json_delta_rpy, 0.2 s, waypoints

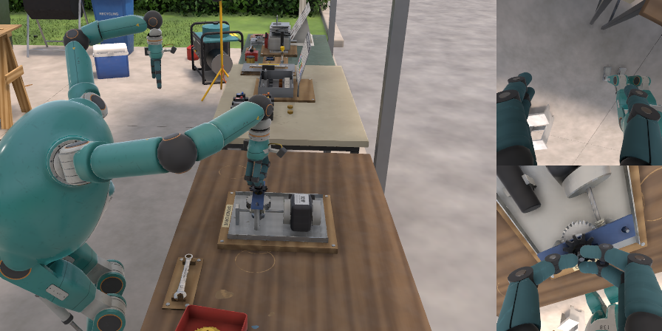R 575 -263 127, 0 0 -100, -62 -79 0, 1, tips 0 -10 129, 12 9 130, -12 7 129. L 349 499 237, 0 0 -100, 0 -100 0, 126, tips 0 75 145, 12 -74 147, -12 -74 147. Base. Camera 240 -1543 829, 21 88 -44, 97 -23 0

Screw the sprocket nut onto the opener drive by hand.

{"right": {"rotation": {"roll": -0.1, "pitch": 0.0, "yaw": 1.4}, "grip": 0.00, "thumb": {"thumb_x": 0.0, "thumb_y": 2.9, "thumb_z": -1.6}, "index": {"index_x": 0.0, "index_y": 0.5, "index_z": -0.3}, "middle": {"middle_x": 0.0, "middle_y": -3.5, "middle_z": -0.9}}, "left": {"position": {"x": 0.2, "y": -0.2, "z": 0.2}}}
